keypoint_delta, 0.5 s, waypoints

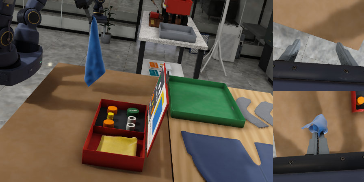R -193 360 1697, 40 92 -2, -6 0 -100, 2. L -186 523 2060, 5 96 -26, -98 0 -19, 80. Base. Camera 1573, 5 39 92, 99 -13 0

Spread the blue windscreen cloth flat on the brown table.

R494589410492502496492502504 L500499500 B500500500
